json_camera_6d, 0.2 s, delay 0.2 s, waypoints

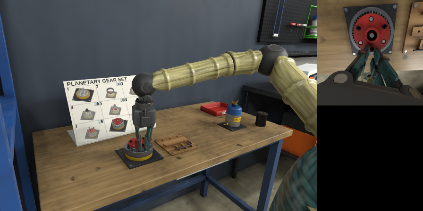R -58 148 822, -3 95 31, 98 -3 20, 14. Base. Camera 473, 3 -95 -31
{"arm": {"position": [-0.058, 0.148, 0.822], "rotation": [-0.198, -0.314, 0.929, 0.980, -0.030, 0.199], "gripper": 0.014}, "base": [0.000, 0.000, 0.000]}

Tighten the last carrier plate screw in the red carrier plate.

{"arm": {"position": [-0.044, 0.145, 0.832], "rotation": [-0.856, -0.190, 0.481, 0.516, -0.254, 0.818], "gripper": 0.014}, "base": [0.000, 0.000, -0.001]}
